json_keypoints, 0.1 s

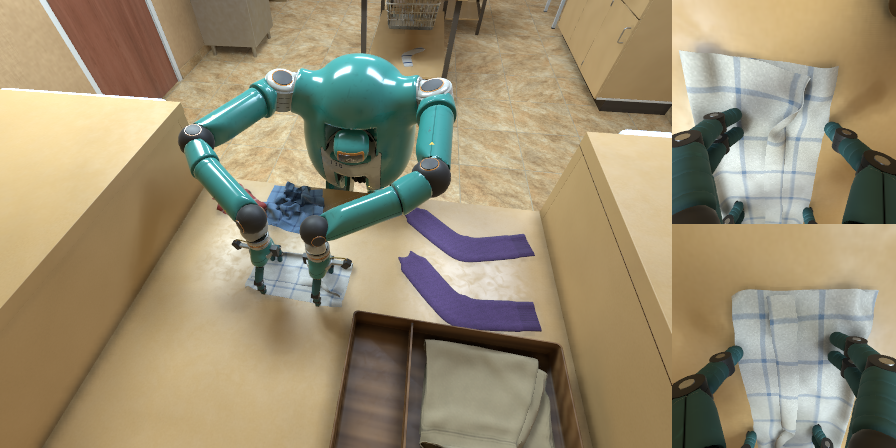R 538 -164 18, 3 0 -100, -100 0 -3, 95, tips 0 -55 146, 12 58 146, -12 58 146. L 546 -4 18, 3 0 -100, 100 0 3, 91, tips 0 54 145, 12 -54 146, -12 -54 146. Base. Camera 1015 179 878, -62 -17 -77, -21 98 -5
{"right": {"points": [534.7, -164.3, 138.2, 595.8, -163.9, 20.0, 480.6, -164.2, 16.6], "thumb": [0.0, -54.8, 145.6], "index": [11.5, 57.6, 146.3], "middle": [-11.5, 57.6, 146.4]}, "left": {"points": [542.3, -4.2, 138.2, 601.2, -3.9, 19.9, 490.4, -3.7, 16.6], "thumb": [0.0, 54.3, 145.2], "index": [11.5, -53.7, 146.2], "middle": [-11.5, -53.6, 146.1]}, "base": [0.0, 0.0, 0.000]}

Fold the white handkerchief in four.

{"right": {"points": [526.3, -164.8, 135.0, 582.5, -164.9, 18.5, 486.0, -165.2, 12.1], "thumb": [0.0, -41.8, 145.6], "index": [11.5, 45.6, 147.3], "middle": [-11.5, 45.6, 147.4]}, "left": {"points": [535.3, -4.8, 135.0, 594.9, -4.2, 18.4, 490.2, -4.0, 12.0], "thumb": [0.0, 51.3, 145.2], "index": [11.5, -50.7, 146.2], "middle": [-11.5, -50.7, 147.2]}, "base": [-0.1, 0.0, 0.000]}
